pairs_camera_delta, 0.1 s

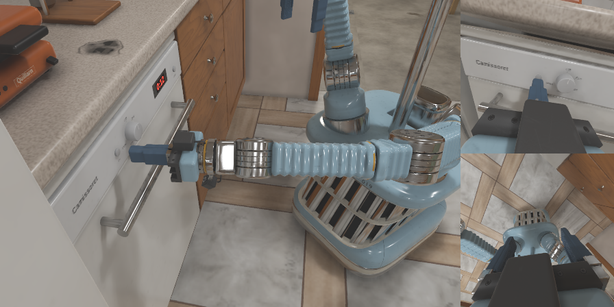R 168 -317 819, 3 75 66, -55 -54 64, 94. L -178 1 661, -100 -3 9, 9 -66 75, 0. Camera 1202, -3 -75 -66

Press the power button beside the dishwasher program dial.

R: rotation rx=+0.0 ry=-0.1 rz=+0.0 | L: position x=+2 y=+0 z=-1 rotation rx=+0.1 ry=+0.1 rz=+0.1
